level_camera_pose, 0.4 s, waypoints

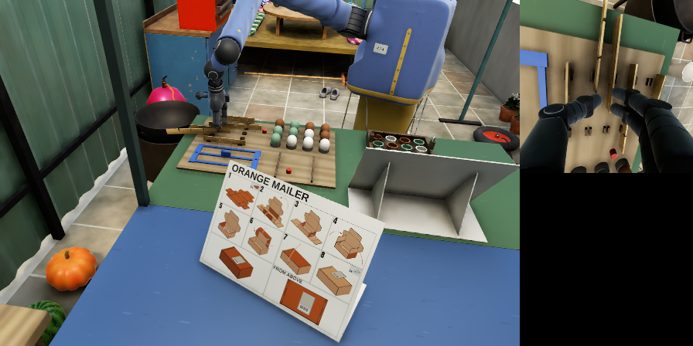R -148 718 1352, 2 97 25, 9 -25 96, 14, tips 0 -19 176, 15 18 178, -15 18 178. Base. Camera 1604, 2 59 81, 100 -3 0
R463679588502597525509475596014t500500500i500500500m500500500 B500500500

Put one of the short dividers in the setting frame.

R444680588501600508509492599013
